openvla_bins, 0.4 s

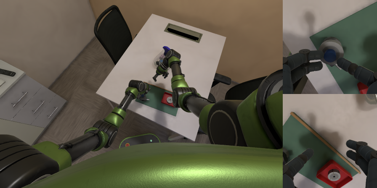R 153 -130 1014, 2 40 92, 88 -44 17, 64, tips 0 -41 145, 12 40 147, -12 41 147. L 10 12 1002, -6 44 89, 81 -51 31, 23, tips 0 21 130, 12 -19 130, -12 -20 130. Base. Camera 1743, 0 -40 -91

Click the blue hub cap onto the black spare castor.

128 128 128 128 128 128 132 128 128 128 128 128 128 128 128 128 128 130 133 128 128 128 53 128 128 128 128 128 128 128 128 128 128 128 128
